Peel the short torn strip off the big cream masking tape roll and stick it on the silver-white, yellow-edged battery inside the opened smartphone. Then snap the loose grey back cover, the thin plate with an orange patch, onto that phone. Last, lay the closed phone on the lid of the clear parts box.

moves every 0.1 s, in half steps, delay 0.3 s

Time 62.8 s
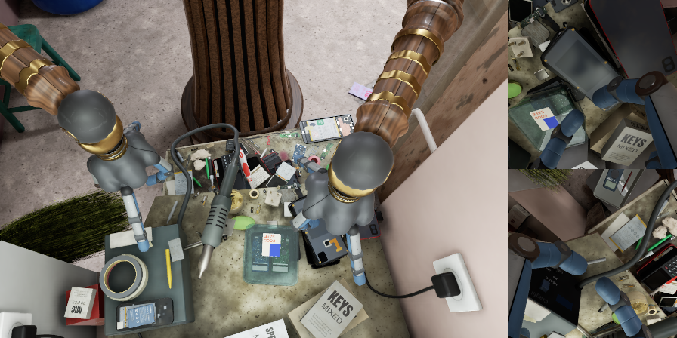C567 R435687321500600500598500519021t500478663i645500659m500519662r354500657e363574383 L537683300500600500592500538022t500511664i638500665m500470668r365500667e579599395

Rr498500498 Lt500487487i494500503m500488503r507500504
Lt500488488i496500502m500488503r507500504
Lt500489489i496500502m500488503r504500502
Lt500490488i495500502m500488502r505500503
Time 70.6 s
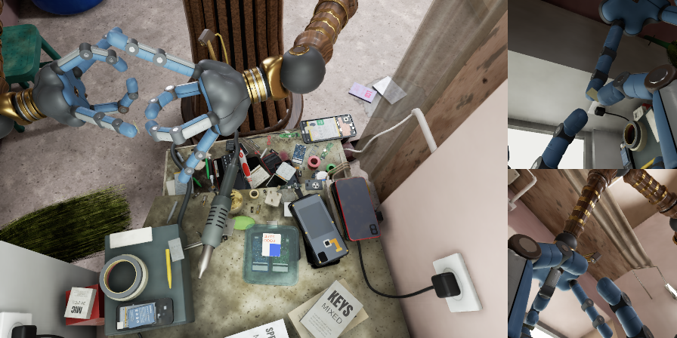C567 R439639359595492531487402515022t500479663i646500657m500521663r355500658e353621438 L452631327405508468475543587024t500522663i643500660m500478663r357500660e556645446

L494498500
hold
hold
hold
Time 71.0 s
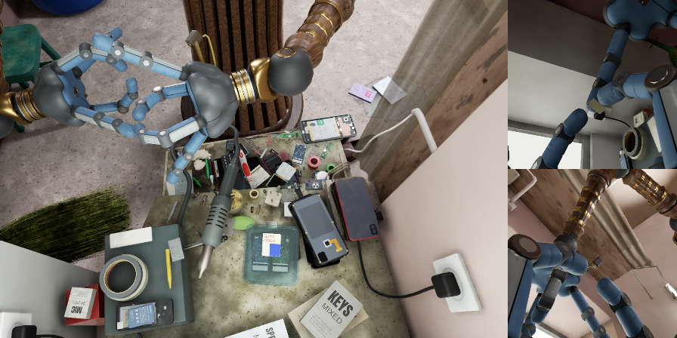C567 R439639359595492531487402515022t500479663i646500657m500521663r355500658e353621438 L448631326406507468474541587024t500522663i643500660m500478663r357500660e555644444

Lt500495500i503500498m500505500r497500498
hold
Lt500495500m500505500
Lt500495500m500505500
Lt500495500m500505500
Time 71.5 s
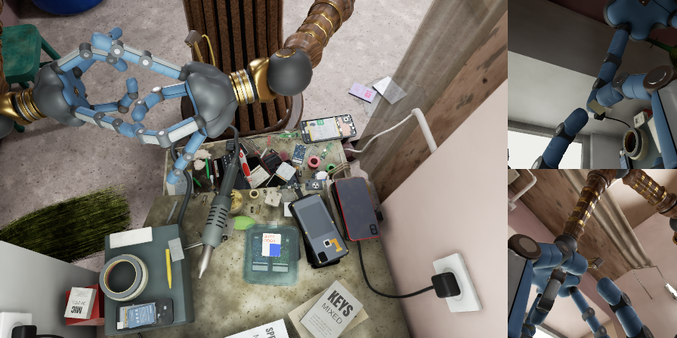C567 R439639359595492531487402515022t500479663i646500657m500521663r355500658e353621438 L448631326406507468473541587019t500519663i645500659m500480663r355500659e555644444

Rr498500498 Lt500495500m500505500
Lt500495500m500500499
Rr499500499 Lt500495500m500499499
Rr496500496 Lt500500499m500502499
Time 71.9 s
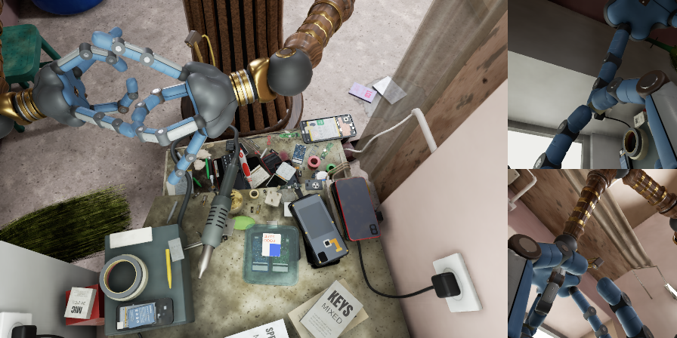C567 R439639359595492531487402515022t500479663i646500657m500521663r355500658e353621438 L448631326406507468473541587007t500513663i646500657m500486664r354500657e555644444

Lt500500498i497500502m500505498r503500502
Lt500499498i492500506m500507497r508500506
Rr498500498 Li492500506m500505497r508500506
Li493500505r507500506
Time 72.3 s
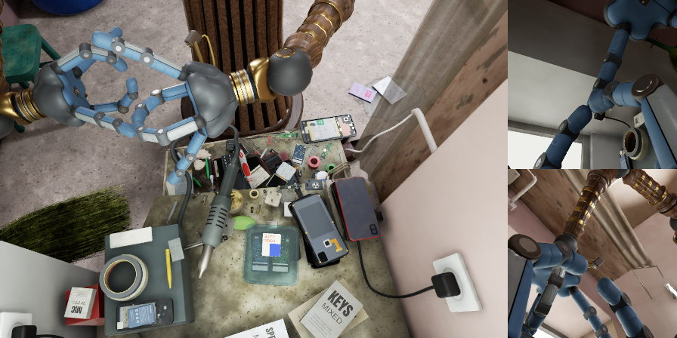C567 R439639359595492531487402515022t500479663i646500657m500521663r355500658e353621438 L448631326406507468473541587003t500509662i646500658m500487663r354500658e555644444

Rr499500499 Li493500505r507500505
Rr495500496 Li494500505r508500505
Rr498500498 Li494500504r508500505
Rr500500499 Li493500504r506500504
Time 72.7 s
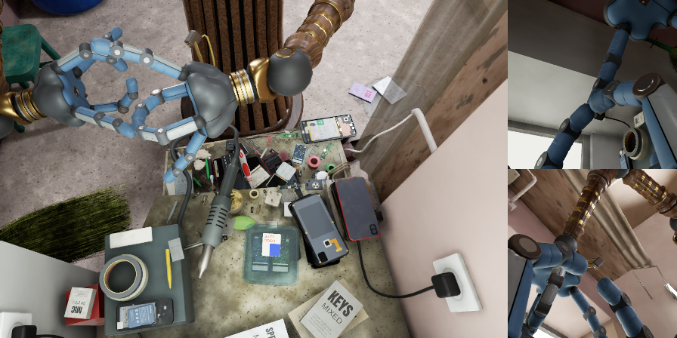C567 R439639359595492531487402515022t500479663i646500657m500521663r355500658e353621438 L448631326406507468473541587000t500509662i636500664m500489662r363500665e555644444

Rr501500501 Li492500505r505500503
Lr506500503
L505498503i495500503r505500503
L507498504i496500503r504500503
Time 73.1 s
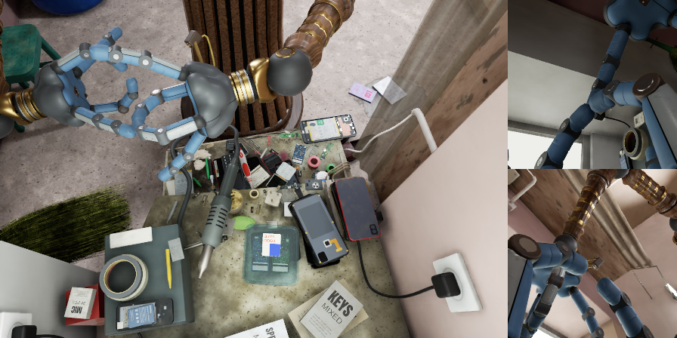C567 R439639359595492531487402515022t500479663i646500657m500521663r354500657e353621438 L448631326406507468473541587000t500509662i628500670m500489662r372500670e555644444

L514496506
L521496509
L524496512
L524496512
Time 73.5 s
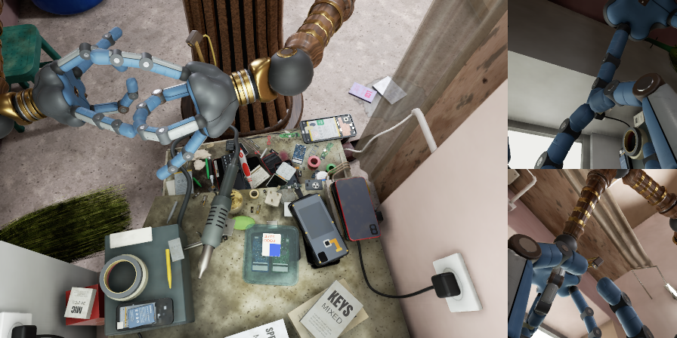C567 R439639359595492531487402515022t500479663i646500657m500521663r355500658e353621438 L448631326406507468474541587000t500509662i623500674m500489662r378500674e555644444

L521496509e509500504
L515498508
L512498505
hold
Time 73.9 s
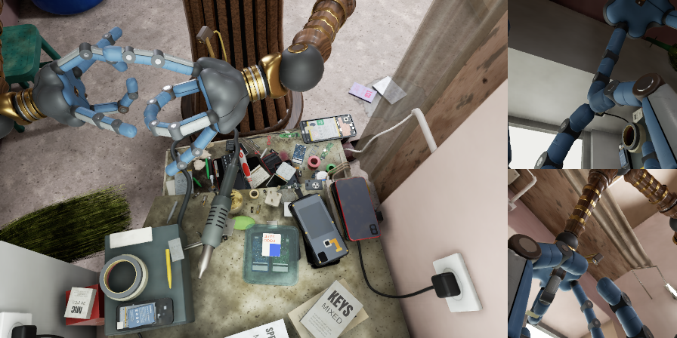C567 R439639359595492531487402515022t500479663i646500657m500521663r354500658e353621438 L453630328406507468473541587000t500509662i621500675m500489662r379500674e555645447

hold
hold
L516498506502500499500
R503498503502500501500 L532500510503502497500
R509502504504502505500 L546504510510506491500
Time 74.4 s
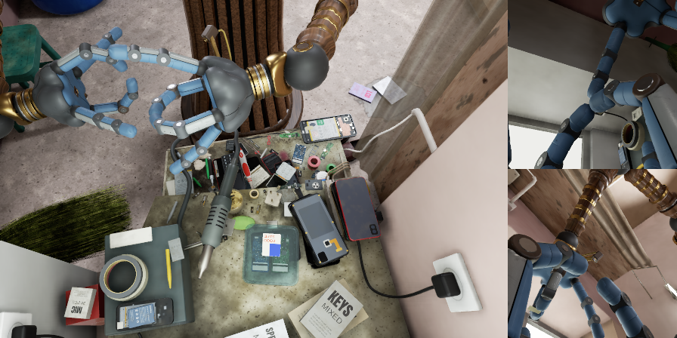C567 R439639359595492531487402515022t500479663i646500657m500521663r354500658e353621438 L455630329406507468473541587000t500509662i621500675m500489662r379500674e556646448

R516506506508504512500 L556510507519508485500
R528512511515506523500 L556518499527512476500
R537518513522508533500e467474509 L548524495533514470500
R544522515528510540500e461464502 L547528497536514465500
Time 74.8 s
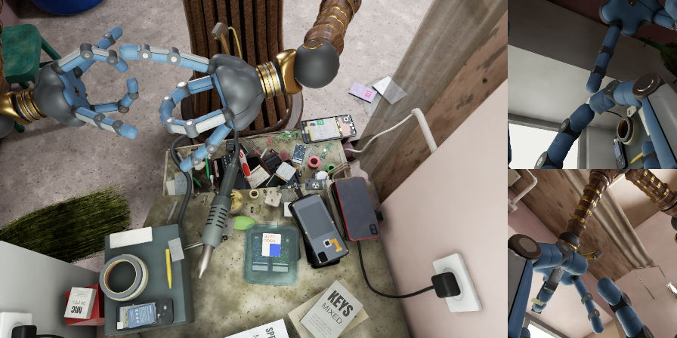C567 R440639359595493530488402513022t500479663i646500657m500521663r354500658e353621438 L460631330405511470476538589000t500509662i621500675m500489662r379500674e557646449

R544524515528512542500e462460498 L549530503536510463500
R547526518526512543500e463456487 L551534511533506462500e547456437
R547528520526512543500e464450475 L553536519533504460500
R547528520526514543500 L557540528530500457500
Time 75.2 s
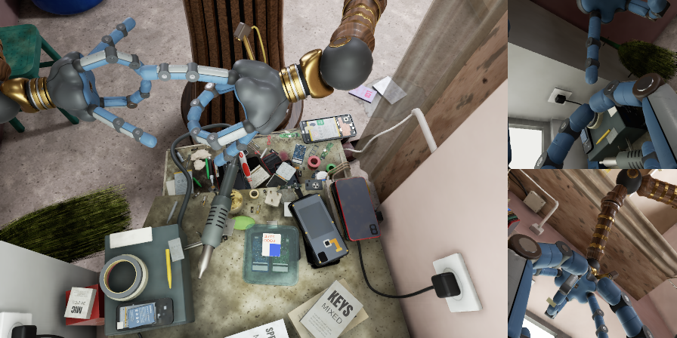C567 R447644361596511525512401497022t500479663i646500657m500521663r354500658e347616441 L471638330408537484491520598000t500509662i621500675m500489662r379500674e567639437

R545530519524514543500 L559546534525496456500
R545532521525514545500 L562554543521492457500
R548534524525516545500e489422420 L565560549519490455500
R549536526522518544500e501418406 L567564554515488456500
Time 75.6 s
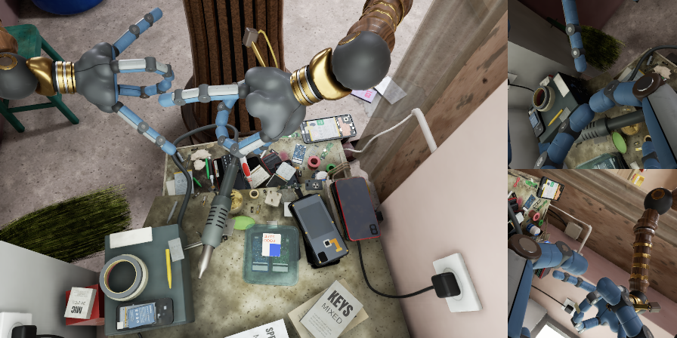C567 R457652364591536521540412474022t500479663i646500657m500521663r354500658e339606437 L484647334424564498495497600000t500509662i621500675m500489662r379500674e576632428

R547538529520518544500 L565566557512486461500
R546540531518518543500 L563566557508486467500e506524546
R546540533515518541500 L561564556504486470500e503526555
R544542533512518538500 L556562553501486475500e494530562
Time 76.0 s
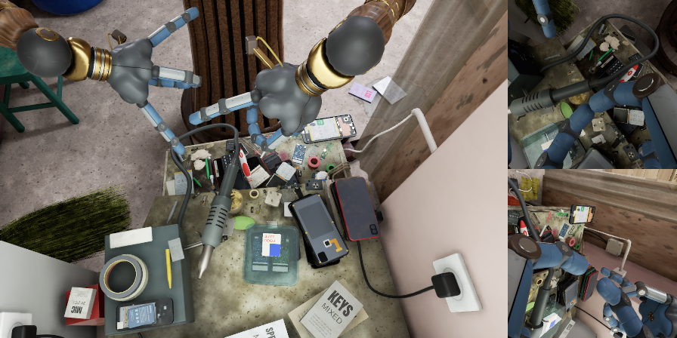C567 R467661369577560520562437453022t500479663i646500657m500521663r354500658e337589420 L499661343448585503484486598000t500509662i621500675m500489662r379500675e579632431

R544542533510520537500e566484424 L553558550501486479500e487530566
R542544534508520535500e563536458 L550556546500486484500e481530565
R539544535502520531500e557568482 L545552544500486485500e478526564
R536544534499520527500e558564484 L542548540499488488500e475524559
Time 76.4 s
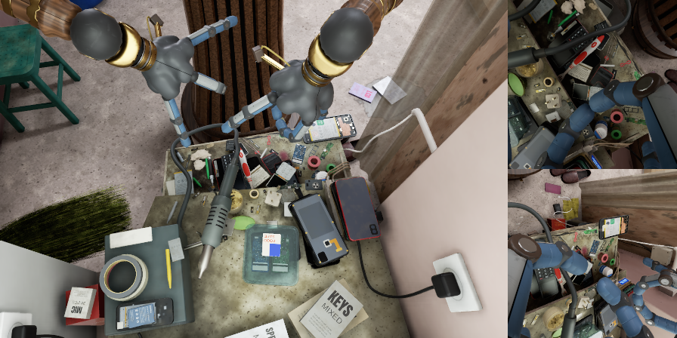C567 R476671375558579520570464438022t500479663i646500657m500521663r354500658e346575397 L513676355468595502469488594000t500509662i621500675m500489662r379500675e579639444

R536542532497518528500e564548476 L539544537499488488500e466522557
R533540530496516524500e562540477 L538542531499490490500e454520552
R531538531495516518500e554538485 L534538526498490494500e476512542
R527538532492516515500e552540492 L532534525498490494500e521500530
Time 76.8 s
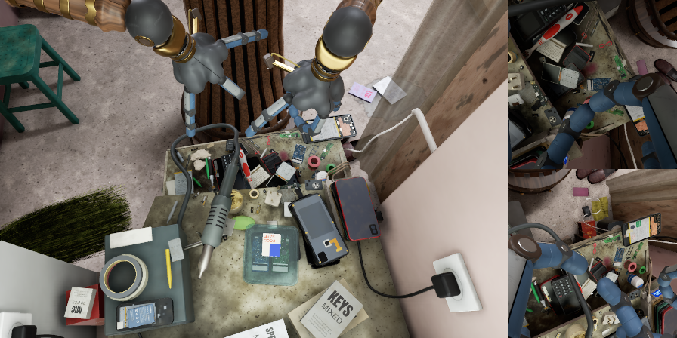C567 R484681382541590515566483427022t500479663i646500657m500521663r354500658e359585391 L524688364478598498458492590000t500509662i621500675m500489662r379500675e574646460

R530542533490516515500 L538536527500490492500e563486524
R543558544484522519500 L553550535498486492500e589476531
R553576558476526519500 L564564543498484494500e584474543
R559584565469526515500 L556568539499486496500e572474534
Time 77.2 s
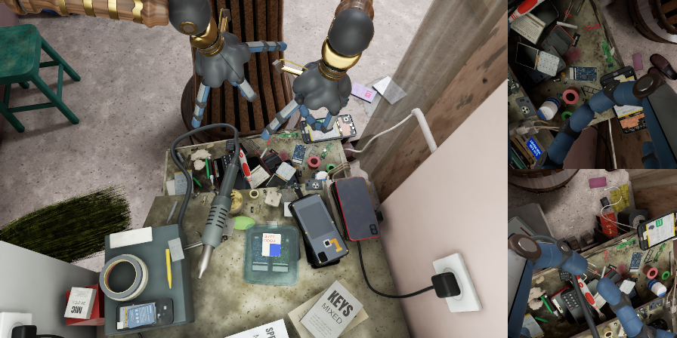C567 R490691388528596507558489419022t500479663i646500657m500521663r354500658e371594388 L532697369484599495450496586000t500509662i621500675m500489662r379500675e570648471

R559584563465526508500 L538564527499490498500e548480518
R555586564461524500500 L518560514
R548586563460522497500 L504552505500498500500
R544584561460518490500 L496538501
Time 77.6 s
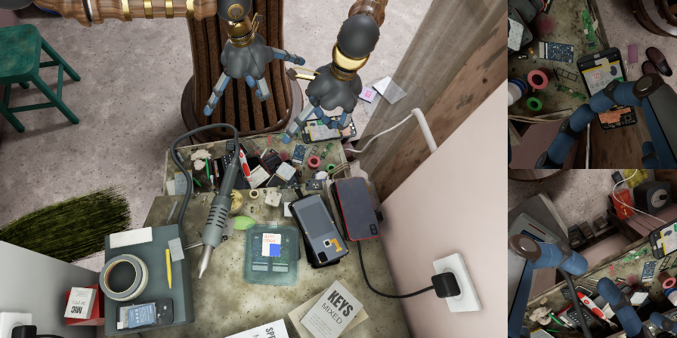C567 R501707398515598488544482412022t500479663i646500657m500521663r354500658e390612392 L545710377490599493440500580000t500509662i621500675m500489662r379500675e589643480

R538578556461514488500e566564581 L496522501
R527558545470510490500e558538553 L496510501
R516538529481506493500e540520531
R505518511491502496500
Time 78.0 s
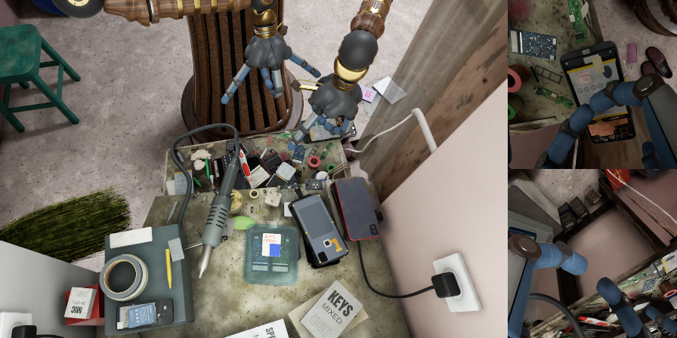C567 R513725410512590459528457414022t500479663i646500657m500521663r354500658e409633410 L547722378490599493439500579000t500509662i621500675m500489662r379500675e590642481

R499504504
hold
R498500501 L499498502
hold
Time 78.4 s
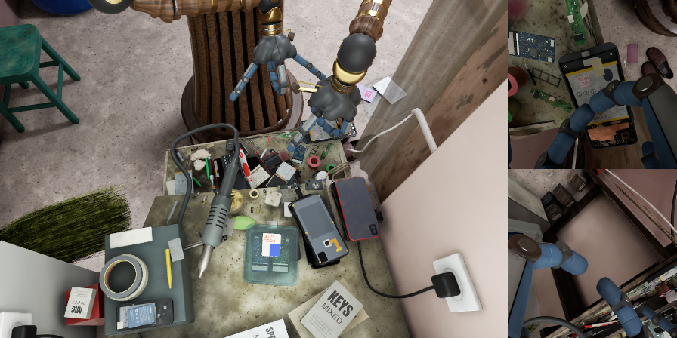C567 R517734416514582444521442421022t500479663i646500657m500521663r354500658e418639419 L547723378490599493439500579000t500509662i621500675m500489662r379500675e590642481

hold
R496500501
L496498501
hold
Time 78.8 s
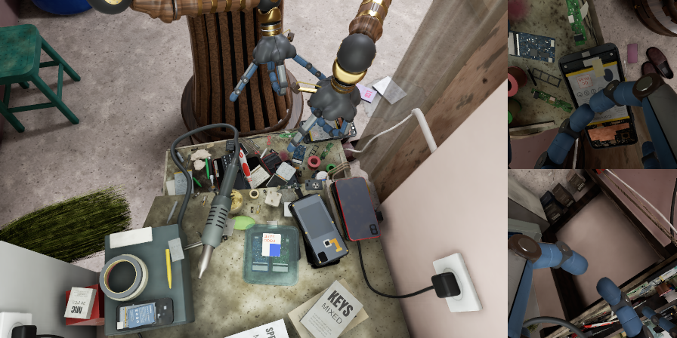C567 R517734416514582444521442421022t500479663i646500657m500521663r354500658e418639419 L547723378490599493439500579000t500509662i621500675m500489662r379500675e590642481

hold
hold
Rt500506505i503500497m500495501r496500496
Ri492500506m500510506r505500504
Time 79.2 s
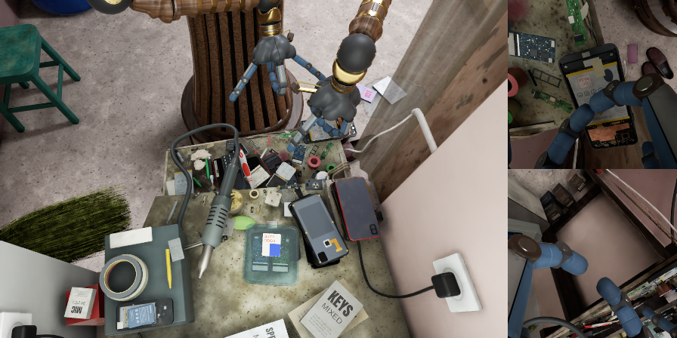C567 R517734416514582444521442421022t500479663i646500657m500521663r354500658e418639418 L547723378490599493439500579000t500509662i621500675m500489662r379500675e590642481

Rt500511498i489500509m500510506r511500509
Rt500516490i489500509m500510505
Rt500516490i489500508m500511505r511500508
Rt500515489i488500508m500511505r512500508
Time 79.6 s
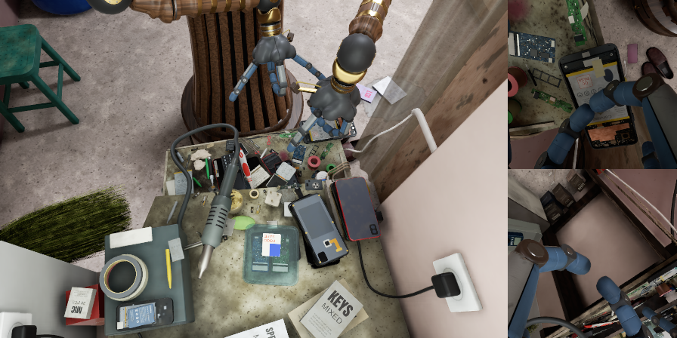C567 R517734416514582444521442421020t500485668i643500660m500524666r356500659e418639418 L547723378490599493439500579000t500509662i621500675m500489662r379500675e590642481

Rt500514488i488500507m500511504r512500507
Rt500514487i488500507m500512504r512500507
Rt500513487i488500506m500512504r512500506
Rt500512487i487500506m500512503r513500506
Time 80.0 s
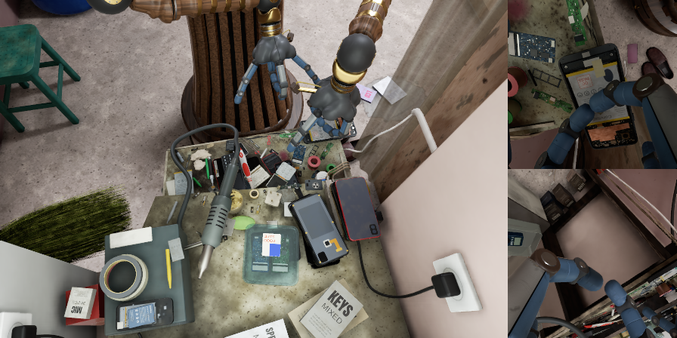C567 R517734416514582444521442421013t500505654i628500670m500538673r371500670e418639418 L547723378490599493439500579000t500509662i621500675m500489662r379500675e590642481

Rt500511487i487500505m500512503r513500506
Rt500510487i487500505m500512502r513500505
Rt500509487i487500504m500512502r513500505
Rt500507489i487500504m500513501r513500504
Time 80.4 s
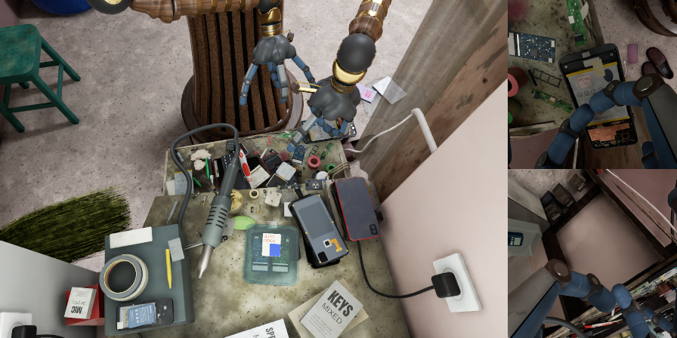C567 R517734416514582444521442421010t500522637i613500678m500552677r386500678e418639418 L547723378490599493439500579000t500509662i621500675m500489662r379500675e590642481

Ri487500503m500513501r513500504
R496498501i487500503m500513500r513500503
Ri487500502m500513500r512500502
Ri488500502m500511500r509500501
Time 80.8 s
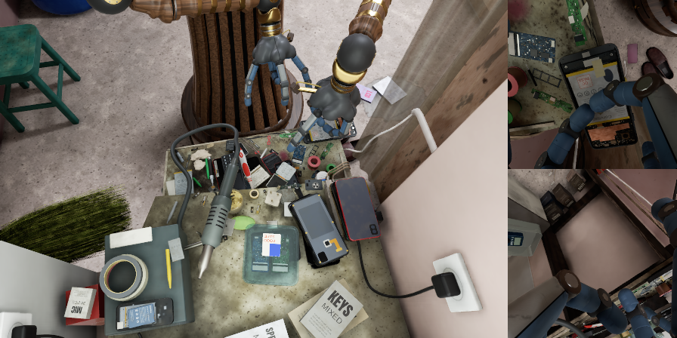C567 R517734416514582444521442421015t500533621i597500683m500568680r402500684e418639418 L547723378490599493439500579000t500509662i621500675m500489662r379500675e590642481

Rt500500501i491500501m500509500r507500501
Rt500500502i493500500m500507500r506500500
R504500505t500500501m500506500r505500500
R513502511t500499498i496500499m500505500r504500500 L498500501
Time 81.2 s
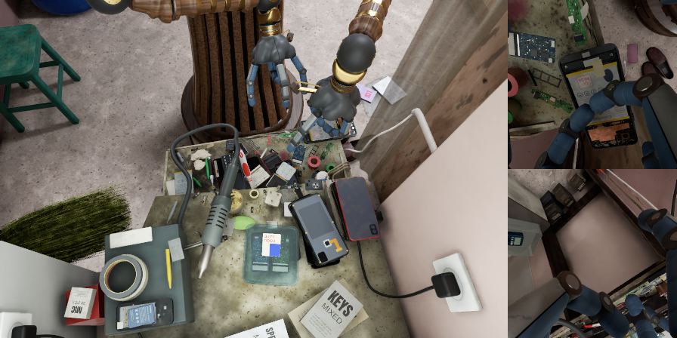C567 R517734416514582444521442421029t500534619i582500686m500583680r416500686e417639418 L547723378490599493439500579000t500509662i621500675m500489662r379500675e590642481

R529506517i496500499m500504500r504500499 L498504501
R547508527i495500499m500504500r504500499 L498508501
R561506525i495500499m500504500r504500499 L498510501
R568504514t500501501i495500499m500504500r505500499 L498512501
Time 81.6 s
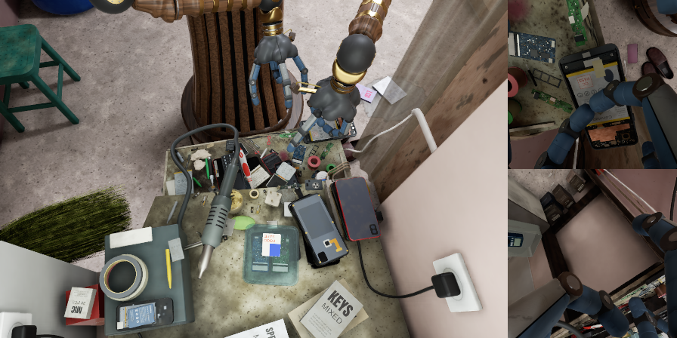C567 R519735417514582444521442421037t500534619i575500686m500590680r422500686e419639419 L547724378490599493439500579000t500509662i621500675m500489662r379500675e590642481

R566500499t500501502i495500499m500504500r505500499e549512534 L498512501
R562496485t500501503i495500499m500504500r505500499e547504520 L498510501
R552494479i496500499m500504500r505500499e540500510 L498508499
R534494480i496500499m500504500r505500499 L496506499
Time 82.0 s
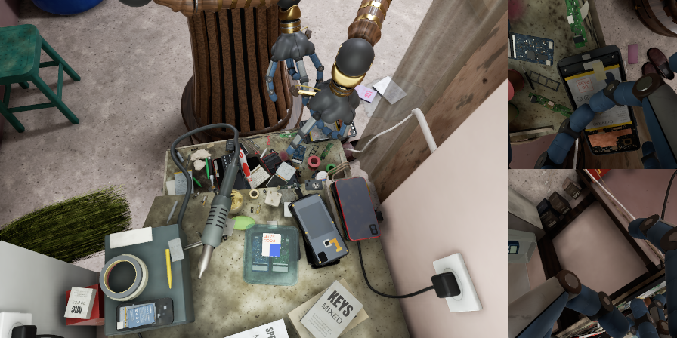C567 R533737421513582444521443421041t500534619i569500684m500595680r428500685e428644430 L547726378490599493439500579000t500509662i621500675m500489662r379500675e589642480

R519494486i496500499m500504500r505500499 L496502501
Ri496500498m500504500r504500499
Ri497500498m500504500r504500499
Rt500500502i497500498m500504500r503500498
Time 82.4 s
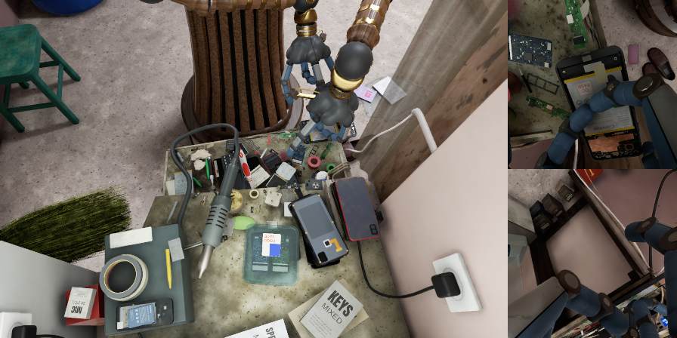C567 R543736416513582444521443421046t500535622i564500683m500600680r434500684e437645433 L547728378490599493439500579000t500509662i621500675m500489662r379500674e588643480

Rt500500501i496500498m500504499r503500498
R499500498t500500499i496500498m500505499r503500498
R500502494i497500499r504500498
R502502485r504500498
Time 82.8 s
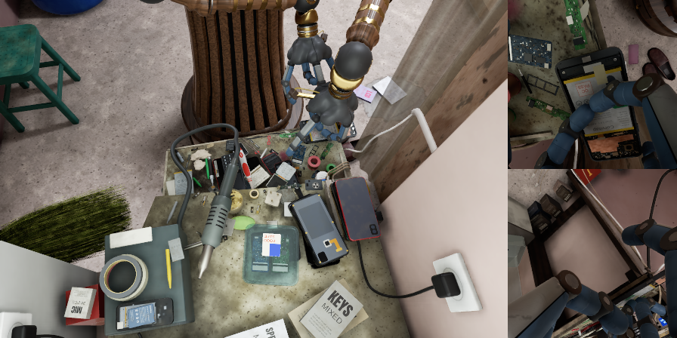C567 R543736416514582444521442421052t500535623i559500681m500606680r439500682e437644433 L547728378490599493439500579000t500509662i621500675m500489662r379500674e588643480

R503504474r504500499
R504508468r502500499
R504508468t500500502
R505506472t500500501
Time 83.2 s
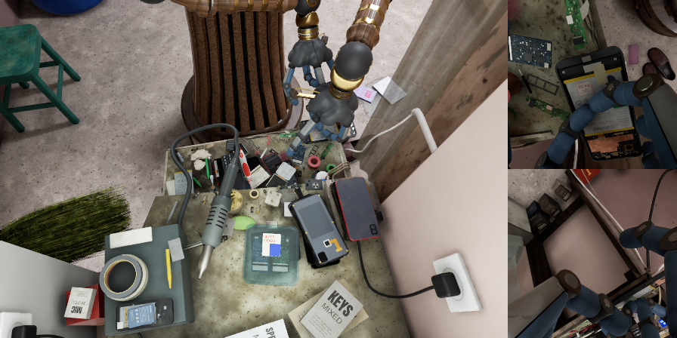C567 R544736413514582444521442421056t500535622i555500679m500610679r444500679e438644432 L547728378490599493439500579000t500509662i621500675m500489662r379500674e588643480

R503504481t500500499
R500502492t500500499
hold
hold
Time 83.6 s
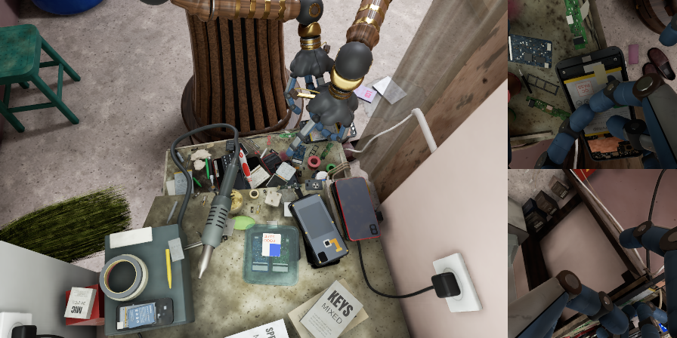C567 R545738406514582444521442421056t500535623i555500679m500610679r445500679e439643430 L547728378490599493439500579000t500509662i621500675m500489662r379500675e588643480

hold
R496502495t500500502
R495504489t500500501e504496491
R492508488t500500499e503496489
R493512489
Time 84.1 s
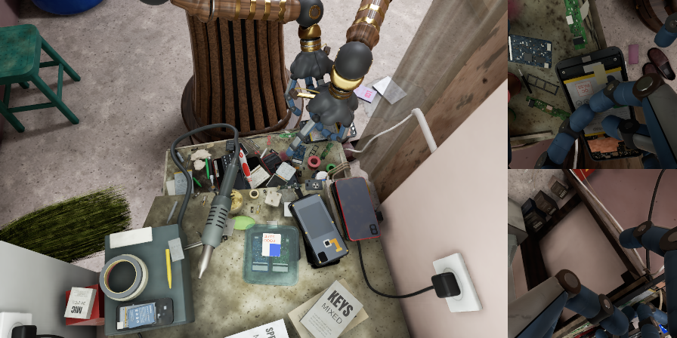C567 R545738406514582444521442421056t500535622i555500679m500610679r445500679e439643430 L547728378490599493439500579000t500509662i621500675m500489662r379500674e588643480

R495512495
R496510501
R497510503m499498500
R499508502t500500502m498495501
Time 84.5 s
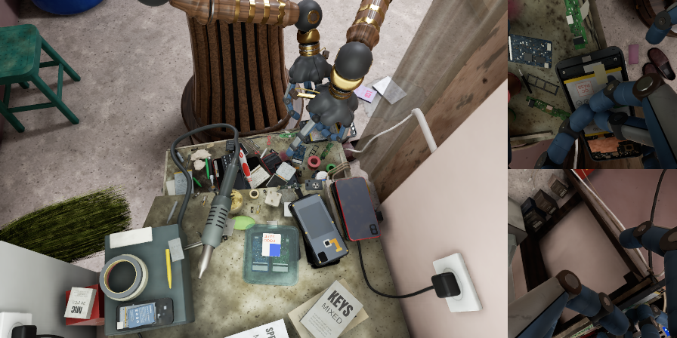C567 R544741403514582444521442421056t500535622i555500679m500610679r445500679e439643429 L547728377490599493439500579000t500509662i621500675m500489662r379500674e588643480

R499504502t500500501m498492503
Rt500500499m498488504
Rt500500499m499489505
Rm499489504
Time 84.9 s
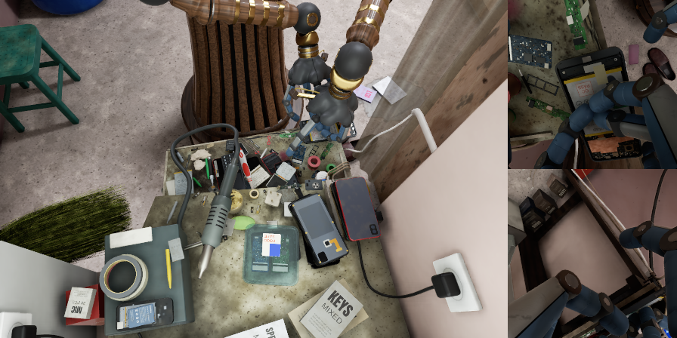C567 R544742403515581443521441422060t500535622i555500679m500614677r445500679e440643429 L547728378490599493439500579000t500509662i621500675m501489662r379500674e588643480

Rm500489504 Li501500499
Rm500488504 Lt500501499i507500496m499501498r494500496
Rt500500501m501488504 Lt500507500i515500491m499495500r484500490
Lt500511501i520500486m499490501r481500487
Rt500500499 Lt500511501i517500487m500490501r484500489
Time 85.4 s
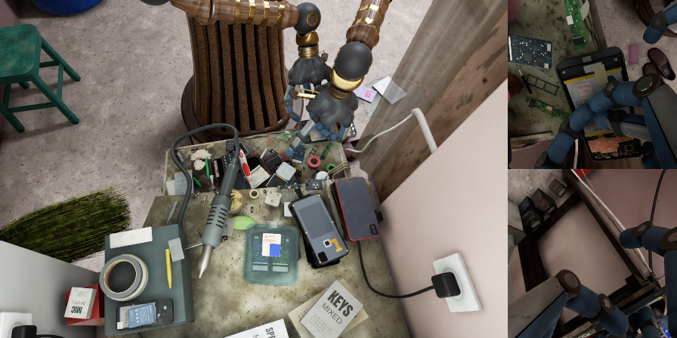C567 R544742403515581443521441422059t500535622i555500679m500613677r445500679e440643430 L547728378490599493439500579000t500509662i621500675m501489662r379500674e588643480

Rm500489504 Lt500506501i510500492m500492501r489500491
Rm500490504 Li505500496m500497501
hold
Rm499491504 Lm500501500
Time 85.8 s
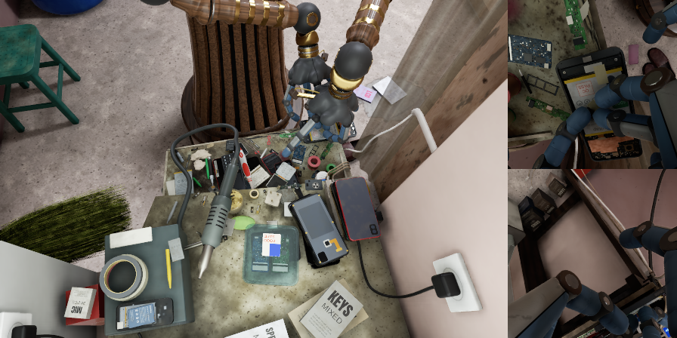C567 R544742403515581443521441422058t500535622i555500679m500613677r445500679e440643430 L547728378490599493439500579018t500519663i641500662m500482662r360500662e588643480

Rt500500502m499490504 Lr497500497
Rt500500501m499489504 Lr497500497
Rm499487505 Lr497500497
Rt500500499 Lr497500497
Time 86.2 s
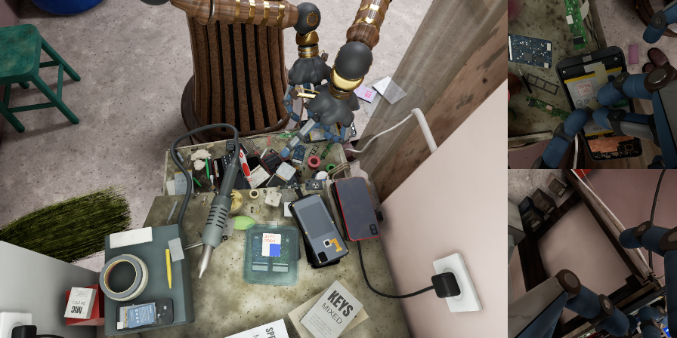C567 R544742403515581443521441422059t500535621i555500679m500613677r445500679e440643430 L547728378490599493439500579023t500521663i646500658m500479663r358500661e588643480

Lr497500497
Lr494500494
Rm500487504 Lr493500494
Rt500500502
Rt500500501 Lr495500496
